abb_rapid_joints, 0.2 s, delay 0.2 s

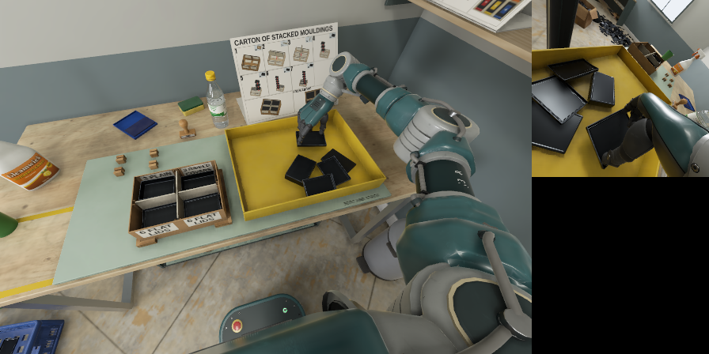R joints 74 45 -76 49 114 -95 -106, 579 -304 72, 0 -1 -100, -33 94 -1, 57, tips 16 -5 124, 12 91 125, 6 44 74, -10 40 66, -21 39 60. Torso joints 649. Base. Camera 124 -24 579, 54 -14 -83, -26 -97 0
MoveAbsJ [73.9,44.8,-75.6,49.1,114.4,-95.4,-106.1], vmax, fine, tool0;
g_MoveTo 56.8;
Set_thumb [16.0,-4.5,124.2];
Set_index [11.8,90.9,124.9];
Set_middle [6.3,43.6,74.2];
Set_ring [-10.1,40.3,66.2];
Set_little [-21.4,39.1,59.8];
Set_torso [649.3];
Set_base [0.0,0.0,0.0];

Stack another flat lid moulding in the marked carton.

MoveAbsJ [79.0,47.4,-75.4,63.6,116.4,-96.3,-94.2], vmax, fine, tool0;
g_MoveTo 68.2;
Set_thumb [16.1,-12.4,122.6];
Set_index [11.5,97.9,123.4];
Set_middle [6.3,43.6,74.7];
Set_ring [-10.1,39.9,66.2];
Set_little [-20.9,39.1,59.8];
Set_base [0.0,-0.1,0.0];
